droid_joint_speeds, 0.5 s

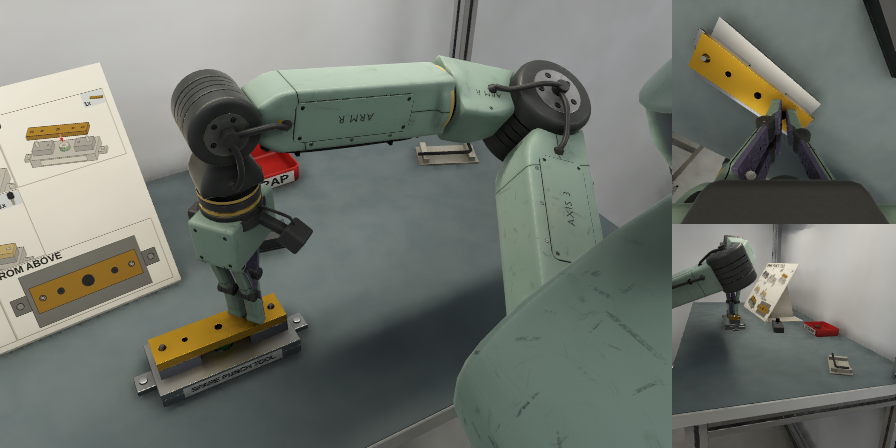R joints 47 109 -66 120 -62 100 -131, 572 114 70, 0 -1 -100, 51 -86 1, 5. Torso joints 572. Base. Camera 113 305 587, 63 -44 -64, -58 -81 -2

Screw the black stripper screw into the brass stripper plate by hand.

[0.06, 0.13, -0.05, 0.02, 0.07, -0.13, 1.95, 1.00, 0.001, 0.000, 0.000, 0.000]
